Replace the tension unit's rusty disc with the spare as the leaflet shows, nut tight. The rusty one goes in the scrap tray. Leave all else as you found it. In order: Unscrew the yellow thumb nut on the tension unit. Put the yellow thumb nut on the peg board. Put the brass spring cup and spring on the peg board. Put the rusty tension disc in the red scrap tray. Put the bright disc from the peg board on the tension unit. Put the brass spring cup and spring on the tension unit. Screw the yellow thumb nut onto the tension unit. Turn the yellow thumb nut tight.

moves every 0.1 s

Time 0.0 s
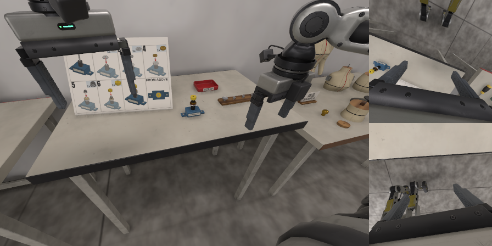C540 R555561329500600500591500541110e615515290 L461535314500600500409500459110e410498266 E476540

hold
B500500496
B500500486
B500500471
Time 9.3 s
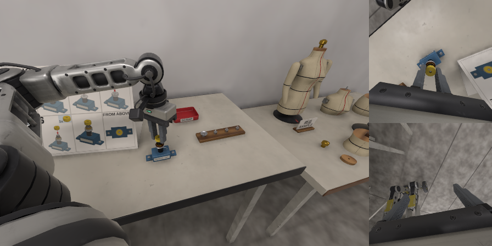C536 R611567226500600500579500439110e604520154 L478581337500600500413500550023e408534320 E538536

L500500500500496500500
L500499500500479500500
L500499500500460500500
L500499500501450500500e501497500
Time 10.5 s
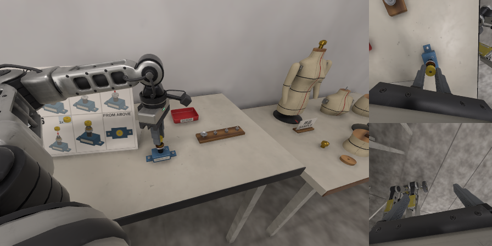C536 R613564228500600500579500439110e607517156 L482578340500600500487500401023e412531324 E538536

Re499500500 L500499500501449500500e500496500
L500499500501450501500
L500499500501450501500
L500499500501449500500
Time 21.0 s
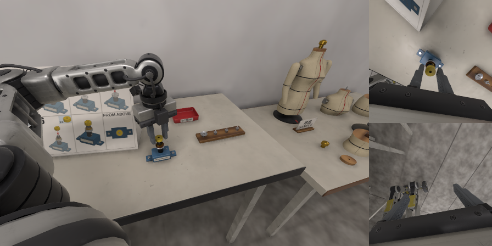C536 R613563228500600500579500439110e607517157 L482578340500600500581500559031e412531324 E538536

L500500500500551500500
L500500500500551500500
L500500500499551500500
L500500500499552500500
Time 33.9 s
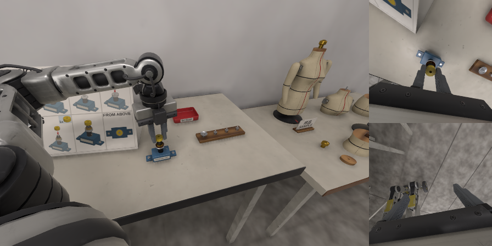C536 R613563228500600500579500439110e607517157 L482577340500600500588500547023e412531324 E538536

L500500501501448500500
L500500501501449500500e500497499
L500500501500460500500
L500500500500481500500
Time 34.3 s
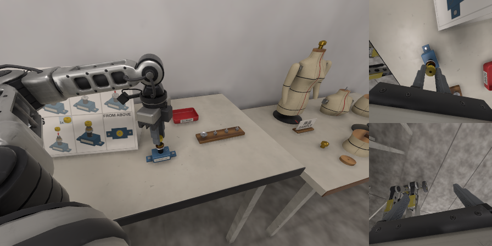C536 R613564228500600500579500439110e607518157 L482578340500600500526500596023e412531324 E538536

hold
hold
hold
L500500500500500500510
L500500500500500500508
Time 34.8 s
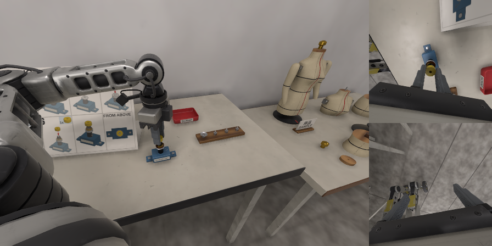C536 R613564228500600500579500439110e607518157 L482578340500600500522500597025e412531324 E538536

hold
hold
L500500500500512500500
L500500500500532500500
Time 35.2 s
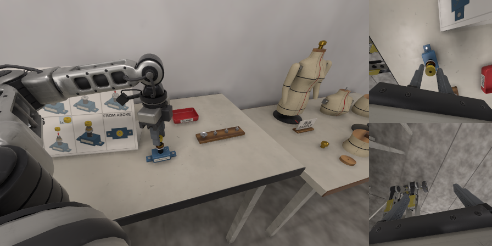C536 R613564228500600500579500439110e607518157 L482578340500600500529500596031e412531324 E538536

L500500500500546500500
L500500500500551500500
L500500500500552500500
L500500500500552500500
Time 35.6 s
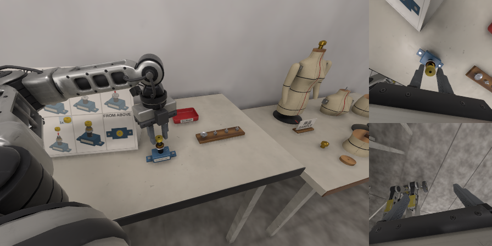C536 R613564228500600500579500439110e607518157 L482578340500600500586500551031e412532324 E538536

L500500500500552500500
L500500500500551500500
L500500500499551500500
Re499500500 L500500500499552500500e500497500
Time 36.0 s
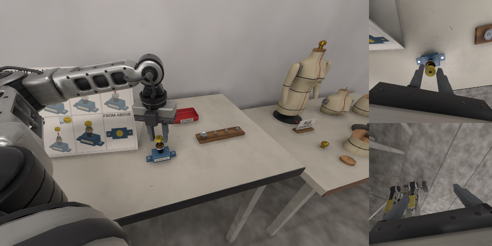C536 R613564228500600500579500439110e607518157 L482578340500600500597500475031e412532324 E538536

L500500500500552500500
L500499501500551500500
L500500500500551500500
L500500500500551500500
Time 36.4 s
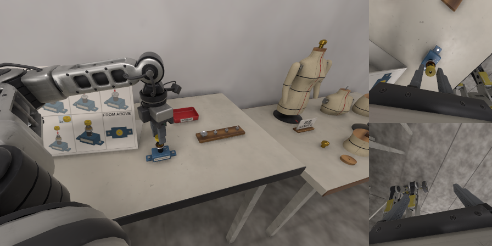C536 R611567226500600500579500439110e605520154 L479581337500600500551500414031e409534321 E538536

L500500500500551500500
L500500500499552500500
L500500500499552500500
L500500500500551500500
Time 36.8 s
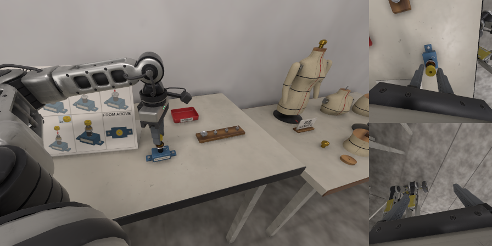C536 R611567226500600500579500439110e605521154 L479581337500600500475500403031e409535321 E538536

L500500500500551500500
L500500500500552500500e500498499
L500500500499552500500
L500500500499551500500
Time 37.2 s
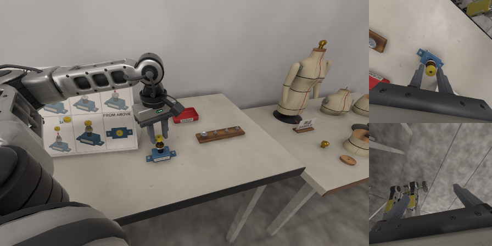C536 R613564228500600500579500439110e607517157 L482578340500600500414500449031e412531324 E538536

L500501500500551500500
L500500500500552500500
L500500500500552500500
L500500500500551500500
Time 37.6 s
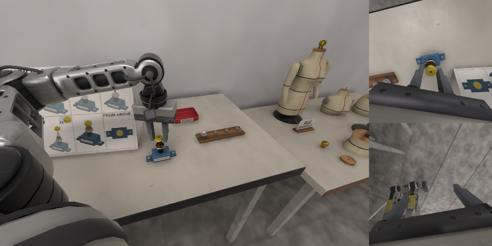C536 R613564228500600500579500439110e607517157 L482578340500600500403500525031e412532324 E538536

L500500500500551500500
Re500500501 L500500500499552501500e500497500
L500500500500540501500
L500500500500519500500
